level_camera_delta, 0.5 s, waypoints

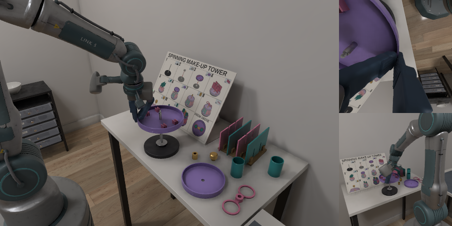R -125 432 741, -3 96 29, -100 -2 -5, 1. Base. Camera 1370, -1 49 87, 100 2 0

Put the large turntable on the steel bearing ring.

R499580499500500499499 B500500500
